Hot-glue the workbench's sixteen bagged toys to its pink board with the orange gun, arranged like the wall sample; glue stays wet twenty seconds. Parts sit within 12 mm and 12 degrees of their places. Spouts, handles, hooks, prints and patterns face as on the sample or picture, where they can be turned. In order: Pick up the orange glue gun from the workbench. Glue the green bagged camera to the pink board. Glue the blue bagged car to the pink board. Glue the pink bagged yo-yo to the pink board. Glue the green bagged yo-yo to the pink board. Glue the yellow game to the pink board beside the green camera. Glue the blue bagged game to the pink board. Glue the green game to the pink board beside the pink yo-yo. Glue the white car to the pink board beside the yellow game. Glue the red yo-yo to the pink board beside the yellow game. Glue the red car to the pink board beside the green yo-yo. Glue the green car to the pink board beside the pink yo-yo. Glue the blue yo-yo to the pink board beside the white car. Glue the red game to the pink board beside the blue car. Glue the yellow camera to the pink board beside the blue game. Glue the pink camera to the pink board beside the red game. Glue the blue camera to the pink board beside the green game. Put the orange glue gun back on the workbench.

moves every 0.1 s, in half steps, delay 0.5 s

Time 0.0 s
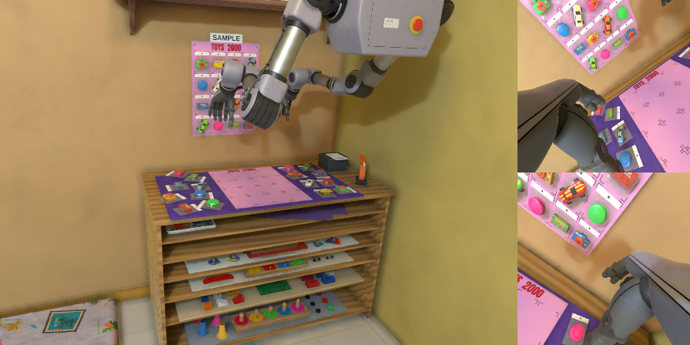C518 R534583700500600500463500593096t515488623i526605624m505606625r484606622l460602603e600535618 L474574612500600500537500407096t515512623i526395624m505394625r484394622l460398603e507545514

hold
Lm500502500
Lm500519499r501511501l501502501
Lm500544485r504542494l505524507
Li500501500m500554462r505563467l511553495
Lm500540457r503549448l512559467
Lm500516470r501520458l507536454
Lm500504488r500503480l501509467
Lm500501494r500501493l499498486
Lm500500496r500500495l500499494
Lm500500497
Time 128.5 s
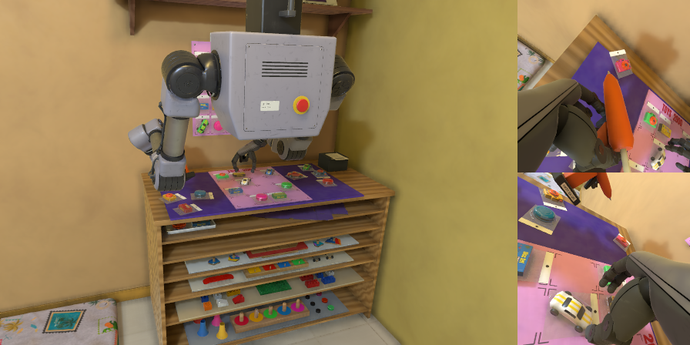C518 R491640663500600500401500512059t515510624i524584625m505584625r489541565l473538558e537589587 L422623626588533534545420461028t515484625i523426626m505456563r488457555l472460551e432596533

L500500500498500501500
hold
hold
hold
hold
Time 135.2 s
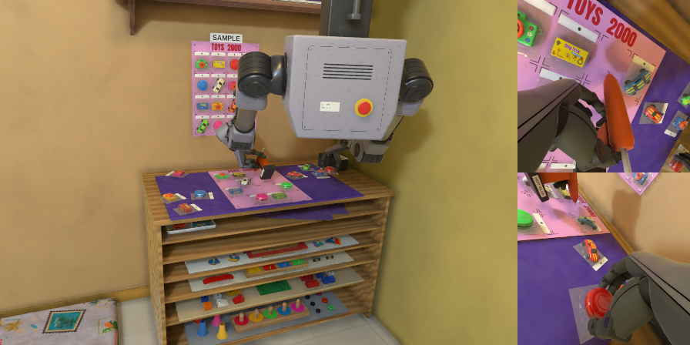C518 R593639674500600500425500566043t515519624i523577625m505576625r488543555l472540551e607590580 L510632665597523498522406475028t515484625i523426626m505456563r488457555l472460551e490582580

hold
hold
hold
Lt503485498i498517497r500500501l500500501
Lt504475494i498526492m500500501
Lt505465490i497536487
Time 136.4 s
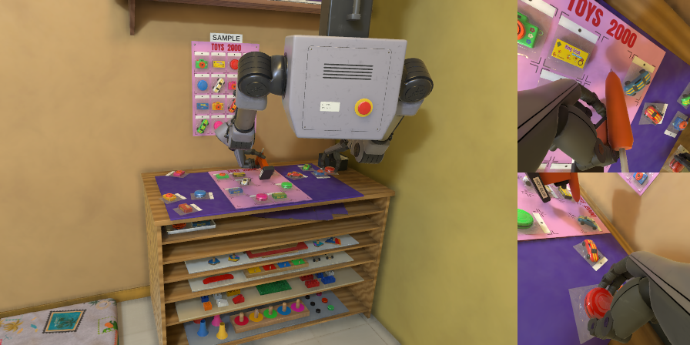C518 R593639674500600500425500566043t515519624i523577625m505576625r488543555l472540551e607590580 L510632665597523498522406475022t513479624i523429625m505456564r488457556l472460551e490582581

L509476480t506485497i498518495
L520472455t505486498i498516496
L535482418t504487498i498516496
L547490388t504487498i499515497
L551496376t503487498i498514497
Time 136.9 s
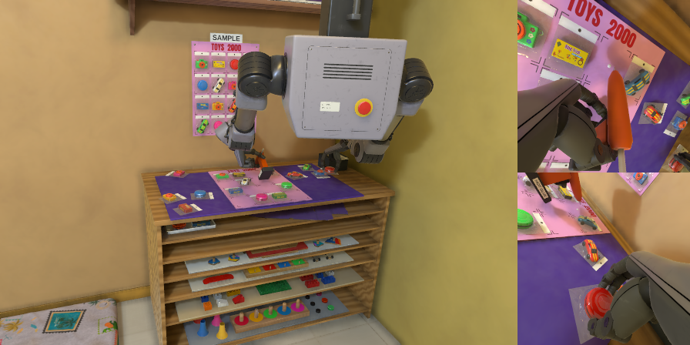C518 R593639674500600500425500566043t515519624i523577625m505576625r488543555l472540551e607590580 L510630665597523498522406475023t514480624i523428625m505455563r488457556l472460551e490583580

L552500373498500497500t503488498
L548506382
L543510397i498514497
L529516431t503488498
L516518465t503489498
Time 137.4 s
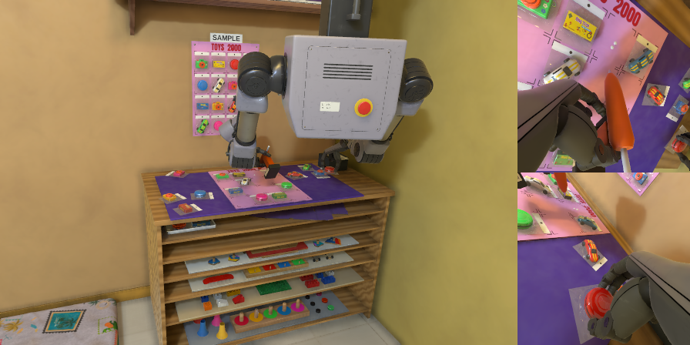C518 R593639674500600500425500566043t515519624i523577625m505576625r488543555l472540551e607589580 L518626646597524499523406476027t516483625i523426626m505455563r488457555l472460550e495601555

L504510488
hold
hold
hold
L501500502t503480496i498522494m500501501r500500501l500500501
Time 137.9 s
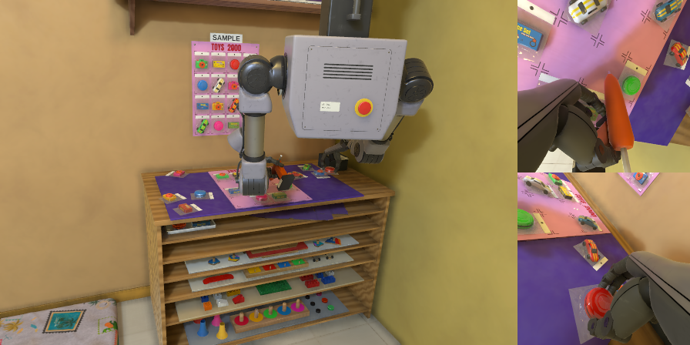C518 R593639673500600500425500566043t515519624i523577625m505576625r488543555l472540551e607589580 L529629619597523499522405476028t515483625i523425626m505455563r488457555l472460550e504608533

Lt504469492i497532489
Lt505465490i497536486
hold
Lm500499499
hold
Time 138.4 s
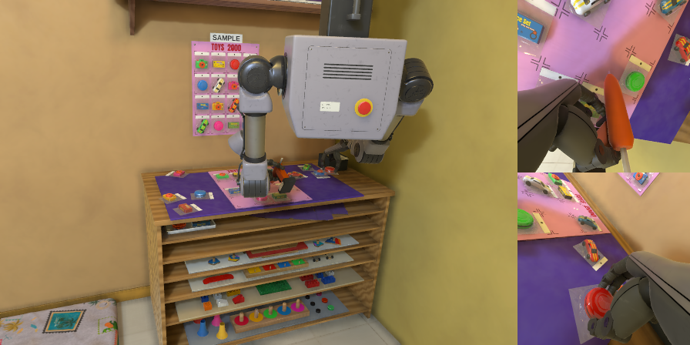C518 R593639674500600500425500566043t515519624i523577625m505576625r488543555l472540551e607590580 L529629619597522499521405476028t515483624i523426626m505455563r488457556l472460551e504608533

L500498500t507472492i498530489r500500499l500500499
L500488500t507478495i498525492
L500478500t506482496i498521494
L498472501t505485497i498519495
L498470501t504486497i498517495
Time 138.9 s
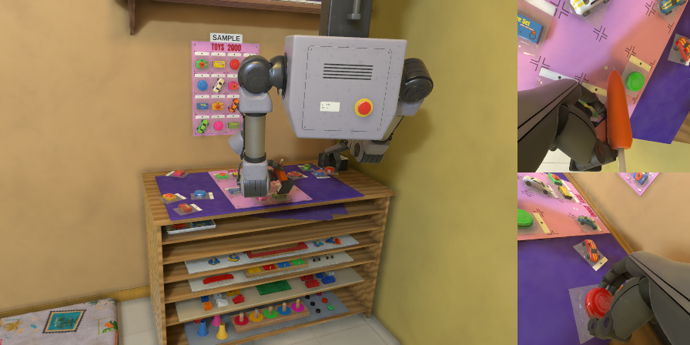C518 R593639674500600500425500566043t515519624i523577625m505576625r488543555l472540551e607590580 L529629619597522499521405476022t514479624i523429625m505455563r488457556l472460551e504608533

L500480500t504487498i498516496
Lt504487498i498516496
Lt504488498i498515496
hold
Lt503488498i498515497
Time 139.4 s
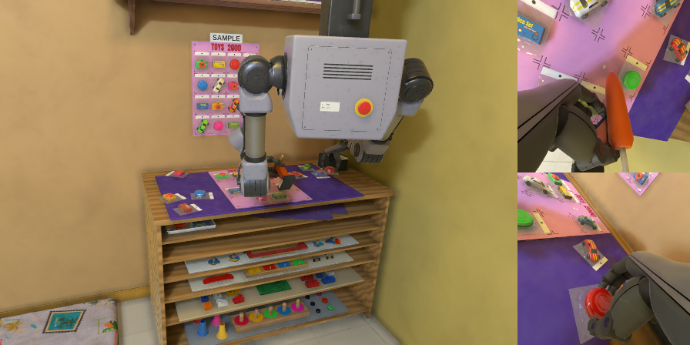C518 R593639674500600500425500566043t515519624i523577625m505576625r488543555l472540551e607590580 L529624619597522499522405476026t515482624i523427626m505455563r488457555l472460550e504608534

Li498515497
Li498514497 B502505506
Lt503489498 B508516520
B514530537
B519543551
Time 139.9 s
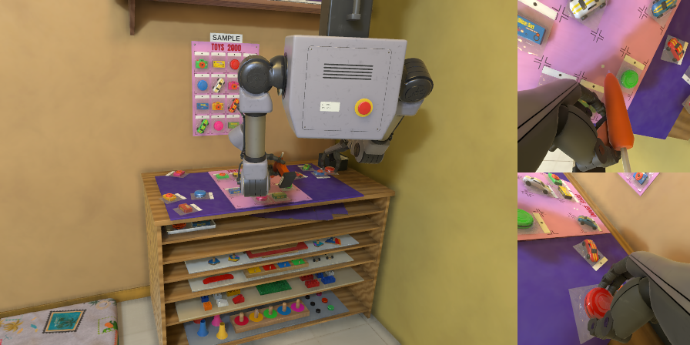C518 R593639674500600500425500566043t515519624i523577625m505576625r488543555l472540551e607590580 L529623619597522499521405476028t516483624i523426626m505455563r488457555l472460550e504608534

Lt503489499 B522550560
B523552563
B521548558
B518541549
B513529536
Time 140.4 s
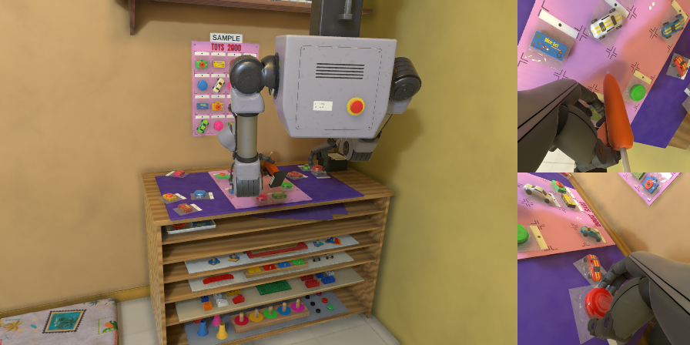C518 R566639681500600500419500558043t515519624i523577625m505576625r488543555l472540551e589590589 L508623620597522508524405478028t516483624i523425626m505455563r488457555l472460550e491608533

B506515519
hold
hold
hold
hold
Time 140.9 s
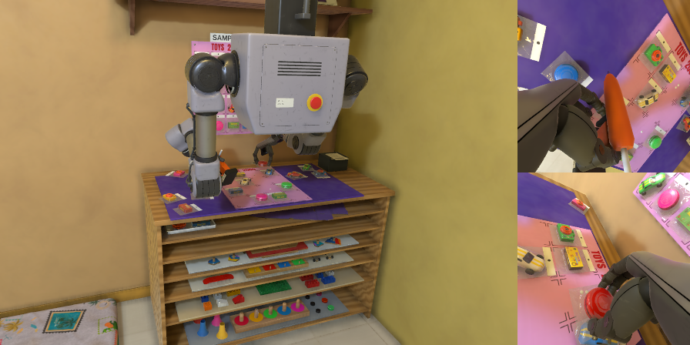C518 R505639687500600500409500541043t515519624i523577625m505576625r488543555l472540551e548589601 L461623615594523527528405483029t516484625i523425626m505455563r488457555l472460550e463608527

hold
hold
hold
hold
R498502501
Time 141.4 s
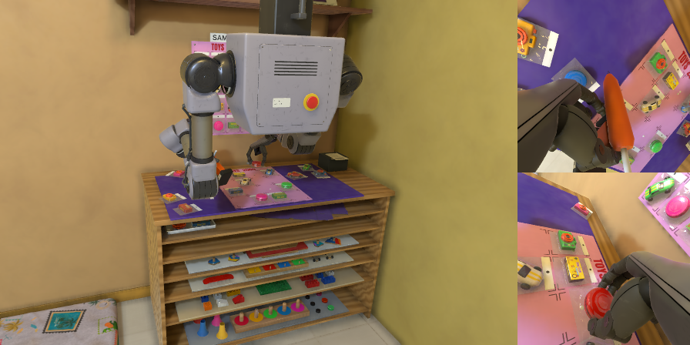C518 R505639686500600500408500540043t515519624i523577625m505576625r488543555l472540551e547590601 L461623614593522528528405484029t516484625i523425626m505455563r488457555l472460550e463608526

R493510500
R488520500
R488538500
R496550500
R500544500
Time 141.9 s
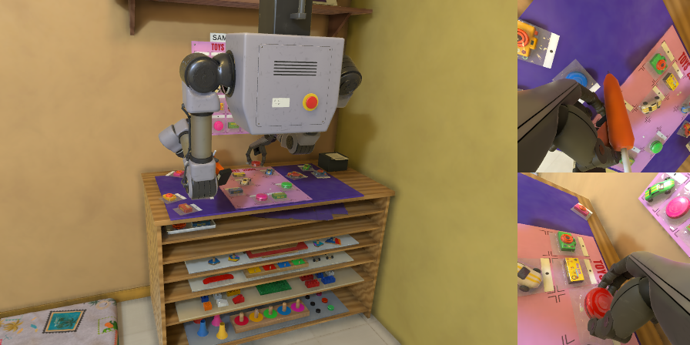C518 R504639686500600500408500540043t515519624i523577625m505576625r488543555l472540551e546589601 L460623614593522528528405484029t516484625i523425626m505455563r488457555l472460550e462608526

R503528501t502508499i500495500m500497500
R501512502t501503500i500498500m500499500 Lt502488498
R498504501t499500500i500500499m500501500
Rt499499500i500501500
Ri500501500m500501500
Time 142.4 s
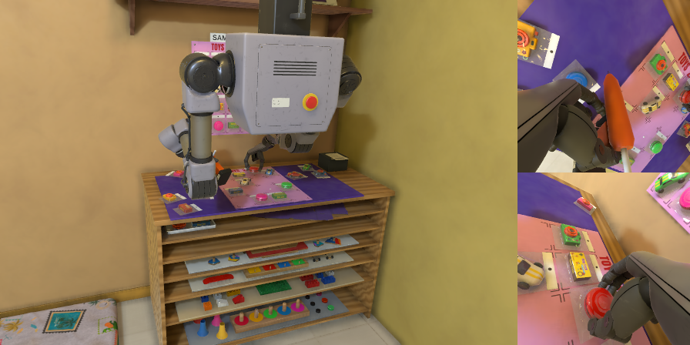C518 R503649686500600500408500540043t515519624i523577625m505576625r488543555l472540551e545588602 L460623614593522528528405484029t516484625i523425626m505455563r488457555l472460550e462608526

Rt500499500i500501500m500501500
R500500500t500497500i500503500m500503500
Rt500496500i500504500m500504500
Rt500496500i500502500m500502500r500499502l500499502
Rm500501500r500499505l500499504
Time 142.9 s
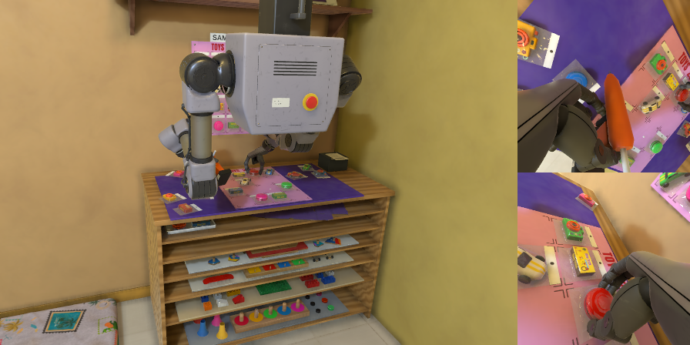C518 R503650686500600500408500540046t515517624i523578625m505577625r488543555l472540551e545588603 L461623614593522528528405484028t515483624i523425626m505455563r488457555l472460550e462608526

Rr500499505l501498505
Rr500499505l500499505
Rr500499505l500499504
Rr500499504
Rr500499503l500500502
Rr500499502l500500501
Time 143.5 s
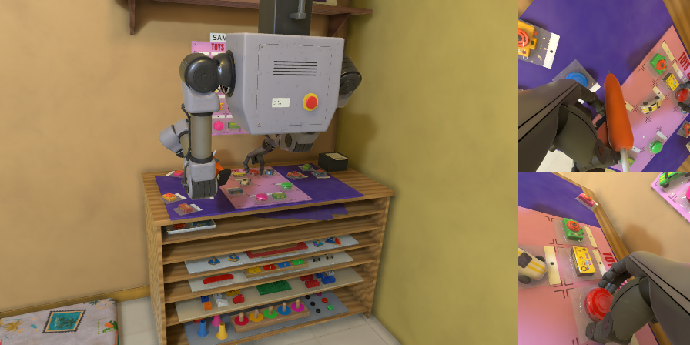C518 R503650686500600500408500540054t515512625i524582625m505581625r488542559l473539554e545588602 L460623614593522528528405484028t515483624i523425626m505455563r488457555l472460550e462608526

hold
hold
hold
R502500499
hold
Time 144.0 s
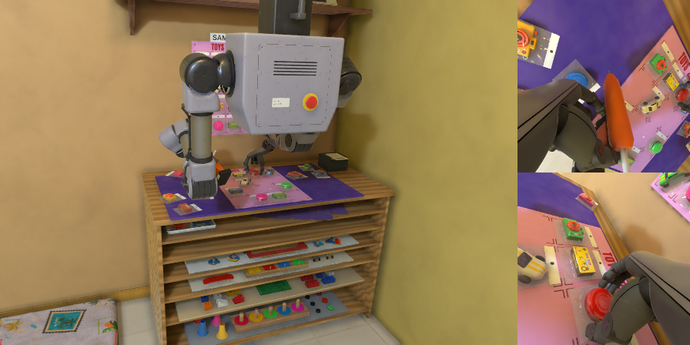C518 R503650686500600500408500540054t515512625i524581625m505581625r489540566l473538559e545588602 L460623614593522528528405484028t515483624i523425626m505455563r488457555l472460550e462608526

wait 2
R498476501 L493498504505500504500
R503456501t500501500 L486498511513502511500
R517452501500510500500i500499500 L475496517524504521500
R539460502500524500500 L468496524534504529500
R573476505497544499500 L462496525540504532500
R605494507497564499500 L462496525540504532500
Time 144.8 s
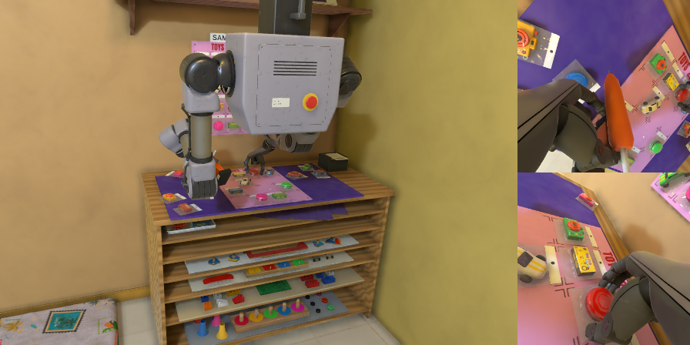C518 R503649686500600500408500540054t515512625i524581625m505581625r489540566l473538559e545589602 L460623615593523528529406482028t515483624i523425626m505455563r488457555l472460550e462608526

R623502507500574500500 L461496528541504534500
R628502507502578499500 L461496528541504534500
R626500508500578500500 L461496528540504532500
R616500510500574500500 L463496524537502531500
R590500506500556500500 L474496518530502522500
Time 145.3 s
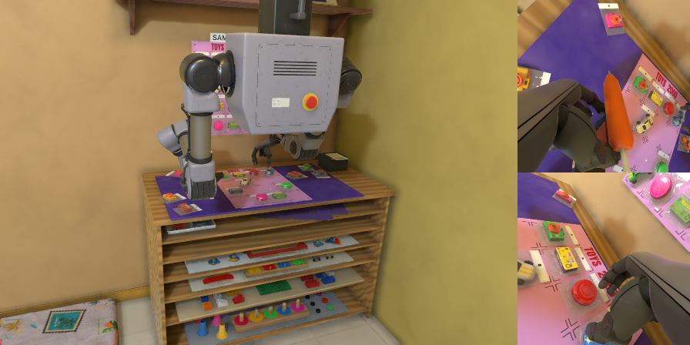C518 R518640687500600499425501566053t515513625i524581625m505581625r489540566l473538559e553596595 L451623621587536534549425455029t515484624i523425626m505455563r488457555l472460550e462608524

R561500505501538497500 L482498513520500514500
R530500503501520497500 L490498506510500508500
hold
hold
L500500500
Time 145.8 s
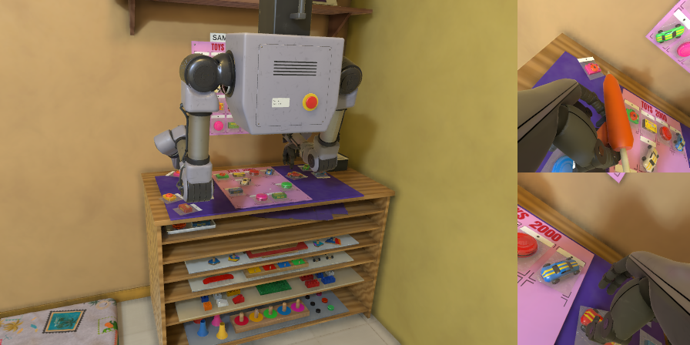C518 R549640689499600500482500598053t515513625i524581625m505581625r489540566l473538559e569602586 L441622628577546544562461432029t515484624i523426626m505455563r488457555l472460550e459608519

hold
hold
R502510499
R503524498
R502542499
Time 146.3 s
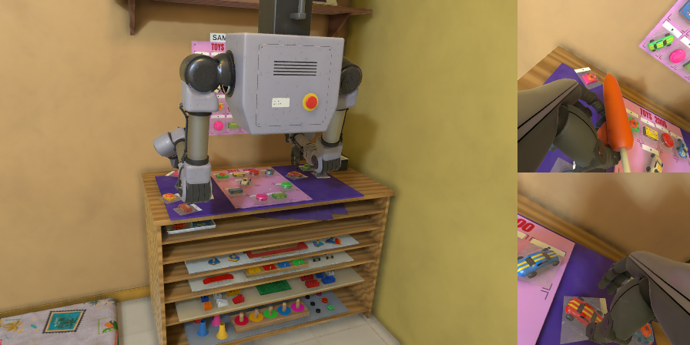C518 R553640689500600500491500600053t515513625i524581625m505581625r489540566l473538559e570602586 L440622629575547546564466431029t515484624i523426626m505455563r488457555l472460550e459608519

R499552498t500502500i500498500m500499500
R499544498t500505500i500495500m500495500 Lt504488499
R500530500
R500514500t500502500i500499500m500499500
Rt501506499i500497500m500498500r500500499l500500499
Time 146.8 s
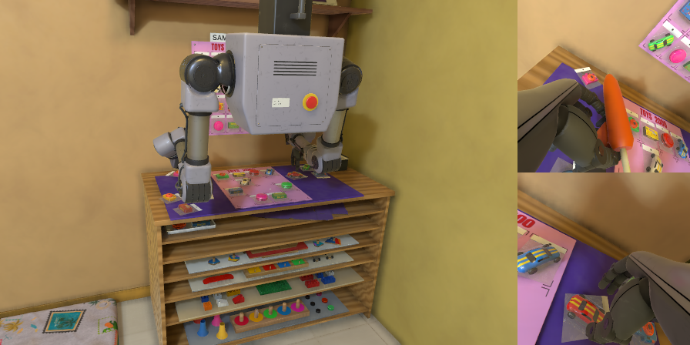C518 R553645689500600500491500600053t515513625i524581625m505581625r489540566l473538559e570602585 L440622629575547546564466431029t515484624i523426626m505455563r488457555l472460550e459608519

R500502500t501509499i500496500m500497500r500500497l500500497
Rt501511498i500495499m500495499
Rt501511498i500495499m500496499r500500497l500500498
Rt501508499m500497499r500500497l500500498
Rt501509499i500495500m500496499l500500498
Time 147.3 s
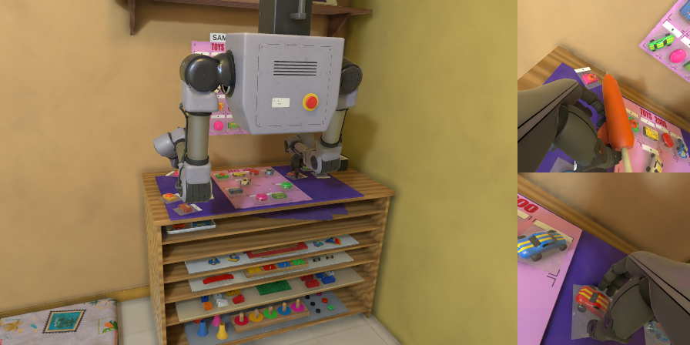C518 R553652689500600500491500600045t515517624i523576625m505577625r489540566l473538559e569602585 L440622629575547546564466431029t516484625i523426626m505455563r488457555l472460550e459608519

Ri500494500r500500497l500500498
Rm500495499l500501498
Rt500510498i499493499m500495499r500501497l500501498
Lt502487498
R500498500m500495499r500501498l500501498
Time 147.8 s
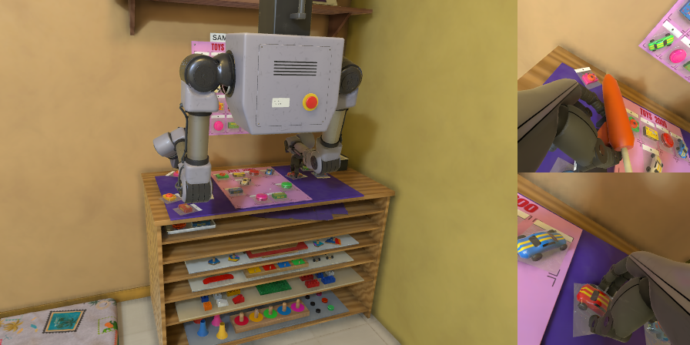C518 R553652689500600500491500600036t515523624i523573625m505573625r489540561l473538555e569602585 L440622629575547546564466431029t516484625i523426626m505455563r488457555l472460550e459608519

R500480500
R499458498
R492446491500492500500t502510498r500501499l500501499
R483448475500480500500
R465466446498458501500
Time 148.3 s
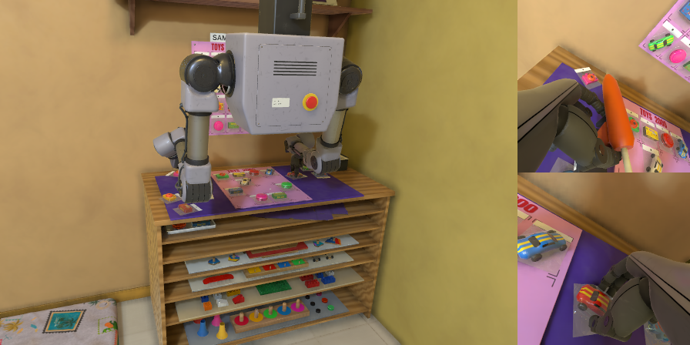C518 R553652689500600500491500600035t515523624i523573625m505573625r488541557l473539552e569602585 L440622629575547546564466431029t516484625i523426626m505455563r488457555l472460550e459608519

R450488421498438501500
R438496404498428501500
R435498399498422501500
R435498399499422503500
R436496401499422503500
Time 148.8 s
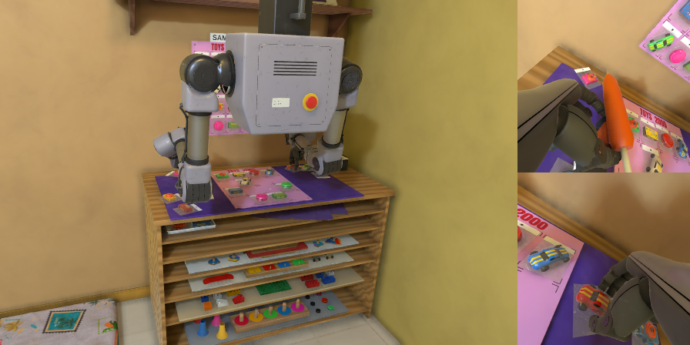C518 R549640683500600500475500597035t515523624i523572625m505572625r488542556l472540551e571604581 L440622629575547546564466431029t516484625i523426626m505455563r488457555l472460550e459608519

R435496399498420501500
R437498407498426501500
R449498428498442501500
R465498449498460501500
R486500476498480501500
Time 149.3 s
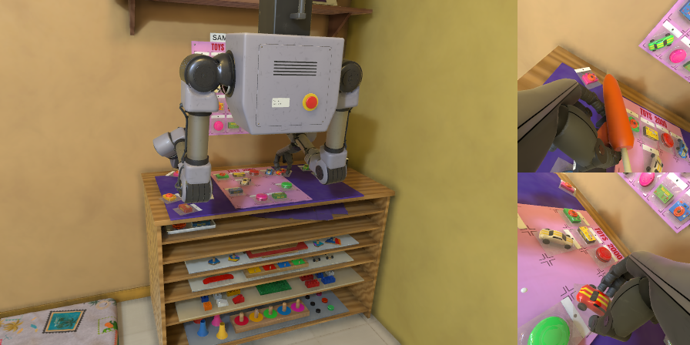C518 R533639656500600500418500557035t515523624i523572625m505572625r488542556l472540551e571607568 L440622629575547546564466431029t516484625i523426626m505455563r488457555l472460550e459608519

R496500493
Lt502488498
R498500501498500501500
hold
hold
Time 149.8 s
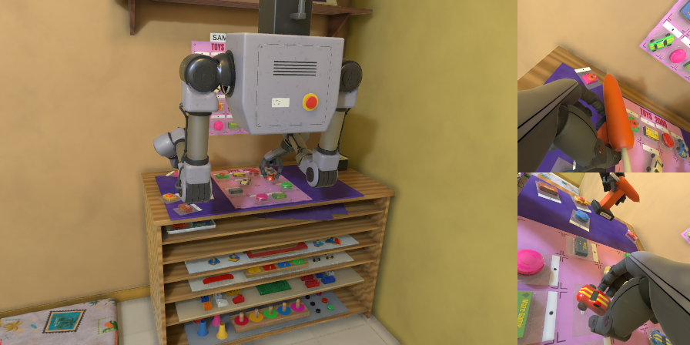C518 R521639639500600501401500515035t515523624i523572625m505572625r488542556l472540551e563608563 L440622629575547546564466431029t516484625i523426626m505455563r488457555l472460550e459608519

R503510501
R503524501
R502540499
R500550500
R500542500
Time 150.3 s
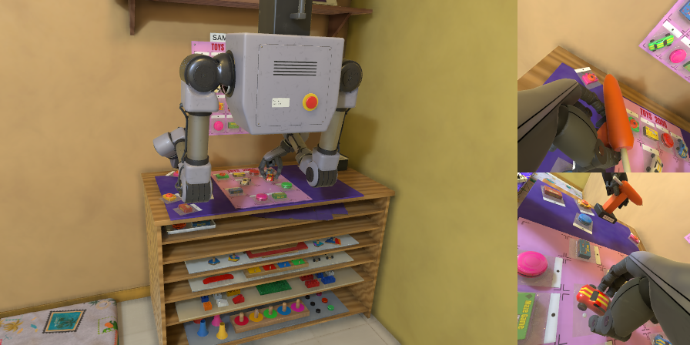C518 R521639639500600500401500514035t515523624i523572625m505572625r488542556l472540551e563608563 L440622629575547546564466431029t515484624i523426626m505455563r488457555l472460550e459608519

R500528500502500499500t500508498i500495499m500497499r500501500
R500514500t500503500i500498500m500499500r500501500
R498504501t500499500i500501500m500501500r500499500
Rr500499500
Ri500501500m500501500
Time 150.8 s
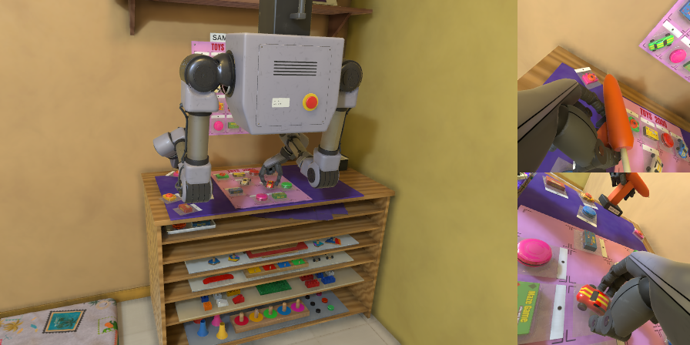C518 R522649639500600499401500514035t515523624i523572625m505572625r488542556l472540551e564608562 L440622629575547546564466431029t515484624i523426626m505455563r488457555l472460550e459608519

R500500500t500499500i500501500m500501500
Rt500497500i500504500m500503500
Rt500496500i500505500m500504500
Rt500497500m500502500
Ri500501500m500501500
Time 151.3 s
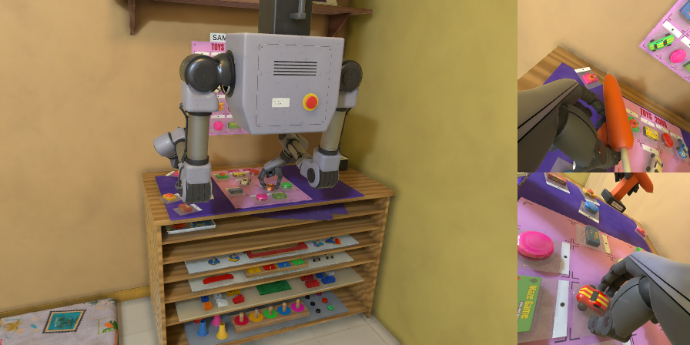C518 R522650639500600500401500514039t515521624i523574625m505574625r488542556l472540551e564608561 L440622629575547546564466431029t515484624i523426626m505455563r488457555l472460550e459608519

Rt500499500r500499505l500499504
hold
Rr500499504l500499503
Rl500499501
hold
R500498500 L501498497
R500482500 L506498482495502496500
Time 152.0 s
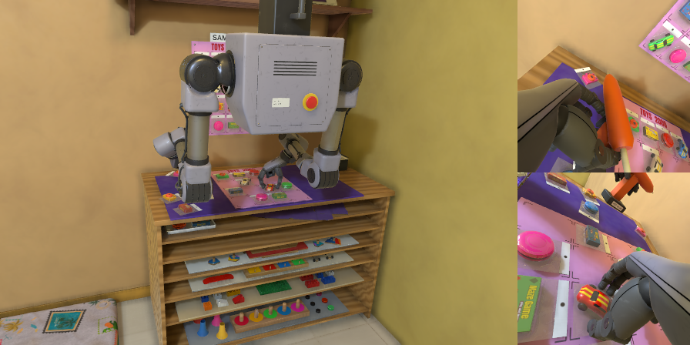C518 R522651639500600500401500514046t515517624i523578625m505577625r488541559l472540553e564608561 L440622629575547546564466431029t515484624i523426626m505455563r488457555l472460550e459608519

R501464502t500498500i500501500m500502500r500500502l500500502 L511500463486504492500
R505454509500502500500t500497500i500502500m500503500r500500503l500499503 L519500435476506487500
R514454524500506500500r500500504l500499503 L528500411468510482500
R529470552500510500500l500499503 L531502397464512480500
R546490580500514500500 L531502397464512480500
R557498599500520500500l500500501 L532502399464514480500
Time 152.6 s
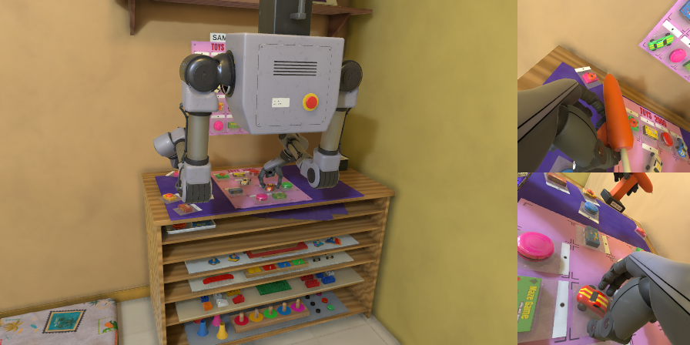C518 R522648639500600500401500514046t515516624i523578625m505577625r489541561l473538555e564608562 L441622626577546544562463431029t515484624i523426626m505455563r488457555l472460550e459608516

R563500604500522500500r500499501 L534502398462514479500
R561500605500520500500 L531502397462512479500
R562500607500520500500 L532502394462512479500
R559500602503522501500 L531504397464514480500
R556500597503520501500 L530504403466512478500
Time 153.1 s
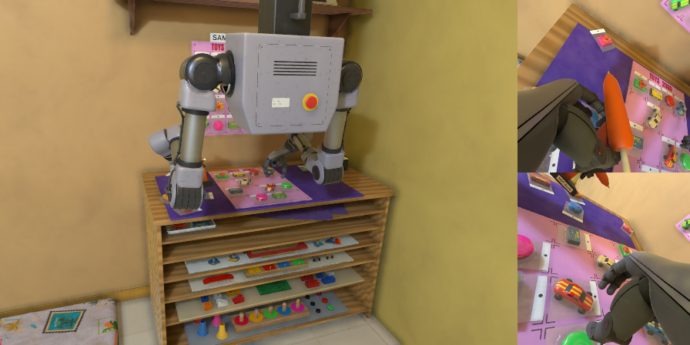C518 R530640653500600500403500523051t515514624i523580625m505580625r489541565l473537559e574605576 L449623601587543524549435442029t515484624i523426626m505455563r488457555l472460550e451607499

R545500575502516499500 L524502420471510483500
R528500546502510499500 L514500450481508488500
R513502525 L507502473489504493500
hold
hold
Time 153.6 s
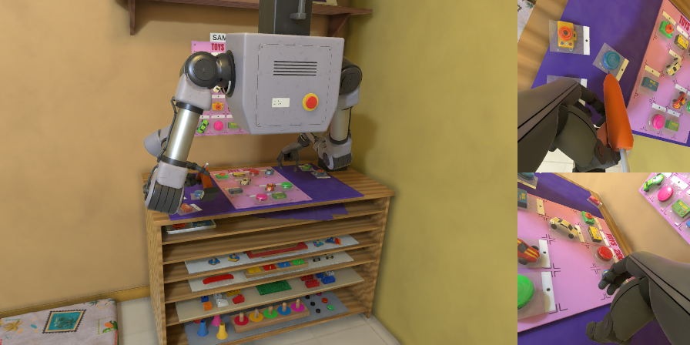C518 R546640681500600499409500542052t515514624i523580625m505580625r489540566l473537559e582595596 L458623572595530501529411464029t515484624i523426626m505455563r488457555l472460550e439599481

L500498500500502500500
hold
B500499500
B501493503
B502481509
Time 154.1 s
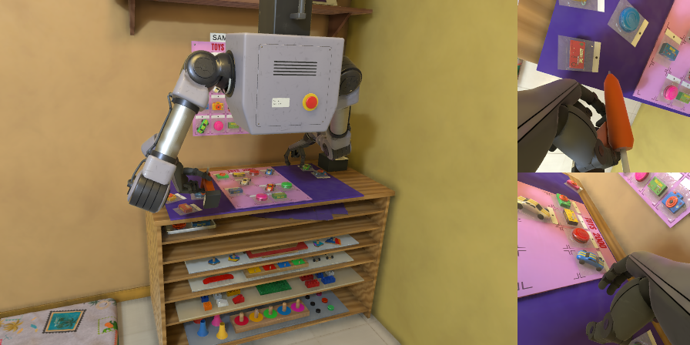C518 R552640690500600500412500547052t515514624i523580625m505580625r489540566l473537559e582592601 L461623562597523495521406475029t515484624i523426626m505455563r488457555l472460550e436596476

B503466515
B505454520
B506446524
B507441527
B507439528
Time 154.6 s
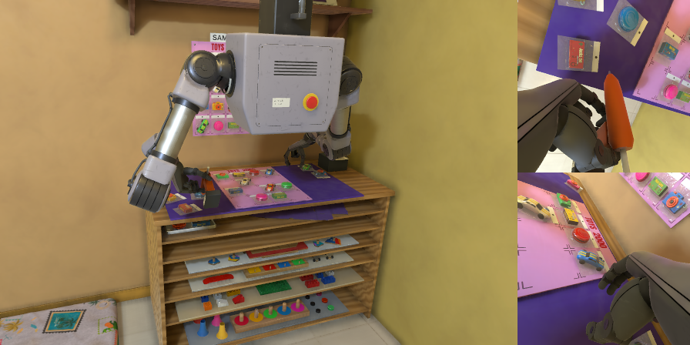C518 R552641691500600500412500547052t515514624i523580625m505580625r489540566l473537559e584592603 L462623562597523494521406474029t515484624i523426626m505455563r488457555l472460550e439596477

B507441527
B506446524
B505454521
B504465516
B503479509
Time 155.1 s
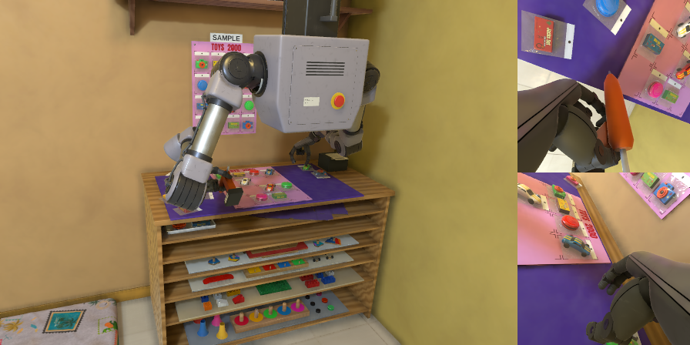C518 R562641706500600500408500539052t515514624i523580625m505580625r489540566l473537559e602592623 L484623571597523503523406476029t515484624i523426626m505455563r488457555l472460550e470596484

hold
hold
hold
R502500499
L502500503t504488499
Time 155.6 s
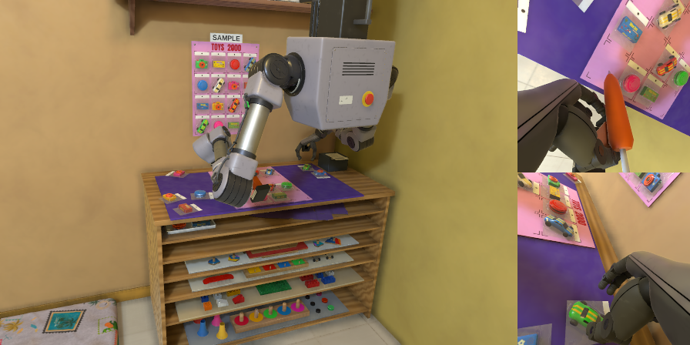C518 R570640722500600500405500532052t515514624i523580625m505580625r489540566l473537559e615592639 L503623580597523511525406478029t515484624i523426626m505455563r488457555l472460550e492596492

hold
hold
hold
hold
R508510502
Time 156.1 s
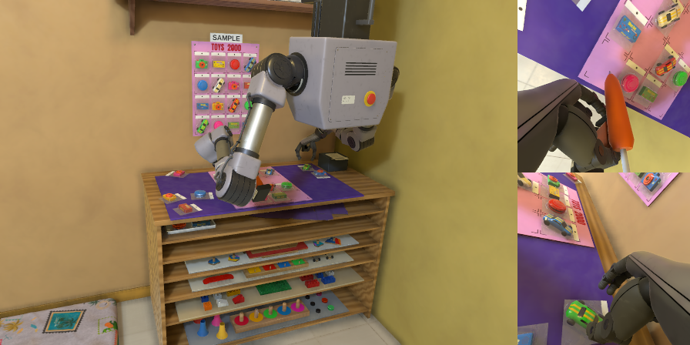C518 R570640722500600500405500532052t515514624i523580625m505580625r489540566l473537559e615592639 L502623580597523511525406478029t515484624i523426626m505455563r488457555l472460550e492596492

R513522502
R510538501
R503550501t500502500i500498500m500499500
R498542501t500505500i500495500m500495500
R500528500i500498500m500498500r500500499
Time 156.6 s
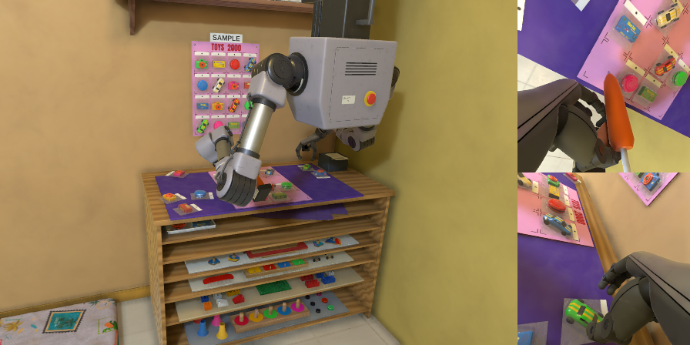C518 R570641722500600500405500532052t515514624i523580625m505580625r489540566l473537559e615592639 L502623580597523511525406478029t515484625i523426626m505455563r488457555l472460550e492596492

R500514500t500501500i500499500r500501500
Rm500500501
Rt500503500i500497500m500497500
Rt501508499i500495499m500495499r500500497l500500498
Rt501512498i499494499m500494498l500500497
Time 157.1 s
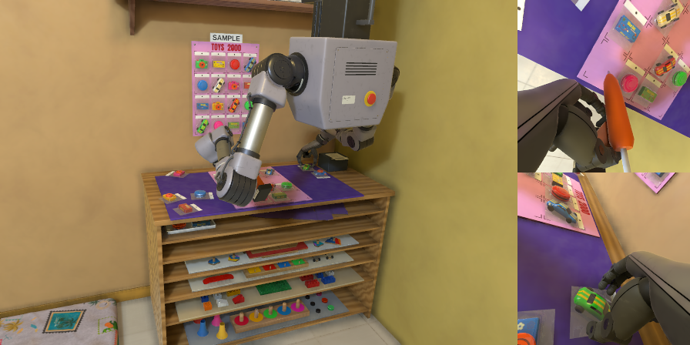C518 R572651722500600500405500532046t515517624i523577625m505577625r489540566l473537559e613592639 L502623580597523511525406478029t515484625i523426626m505455563r488457555l472460550e492596492

Rt501511498i500495499m500495499r500500497
Ri500494500m500496500r500500497l500500498
Rl500500498
Rm500495499r500500497l500500498
Rt501510499i500494499r500500497l500500498
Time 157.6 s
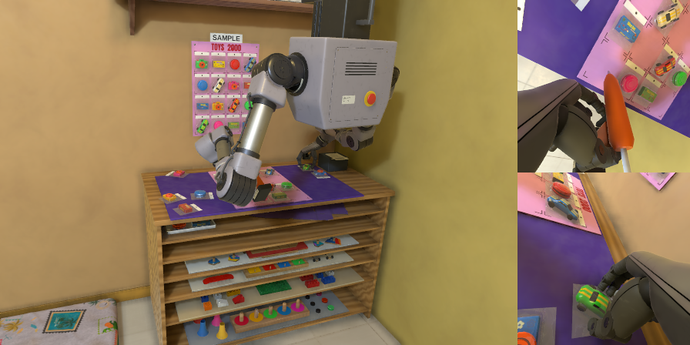C518 R572652722500600500405500532037t515521624i523573625m505574625r489541564l473537558e613592639 L502623580597523511525406478029t515484625i523426626m505455563r488457555l472460550e492596492

Rm500495499l500501498
Rt501511498r500501497l500501498
R500490500 L501504502
R500468500 L504514502
R503452493500502500500i500494499r500501499l500501499 L507524503
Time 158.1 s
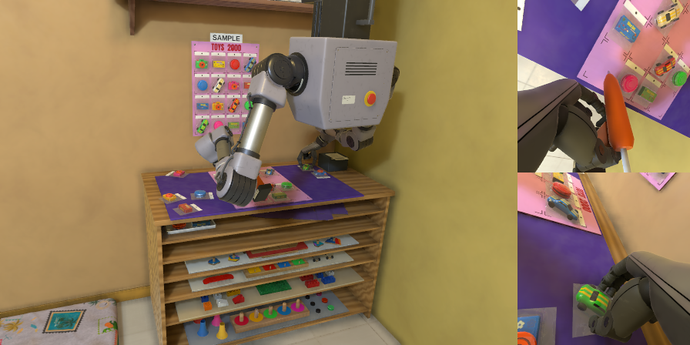C518 R572652722500600500405500532035t515522624i523572625m505572625r489541560l473537555e613592639 L502623580597523511525406478029t515484625i523426626m505455563r488457555l472460550e492596492

R510446482500504500500 L507532503
R524458455500512500500 L504530500497502499500
R541480421500524500500r500501500l500501499 L502522499
R554496393498532501500 L501514497
R559500380498534501500
